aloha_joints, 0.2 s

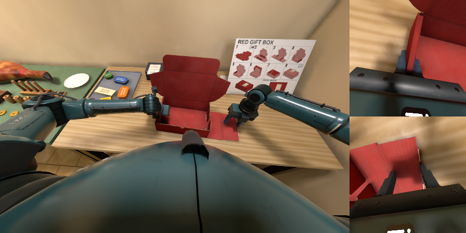R joints 60 51 -79 95 74 -75 46, 459 -247 20, 1 9 -100, -4 -99 -9, 57. L joints 58 39 -88 109 30 -72 77, 483 128 25, 52 -2 -85, -4 -100 0, 9. Torso joints 396. Base. Head 7 55. Camera 101 8 533, 58 7 -81, 12 -99 0
[1.020, 0.674, -1.539, 1.897, 0.521, -1.260, 1.345, 0.08, 1.054, 0.892, -1.387, 1.665, 1.286, -1.309, 0.807, 0.52, 0.396, 0.000, 0.000, 0.000, 0.122, 0.952]

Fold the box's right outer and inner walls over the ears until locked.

[1.011, 0.668, -1.543, 1.895, 0.494, -1.254, 1.362, 0.07, 1.064, 0.892, -1.376, 1.680, 1.304, -1.320, 0.812, 0.51, 0.396, 0.000, 0.000, 0.000, 0.122, 0.952]
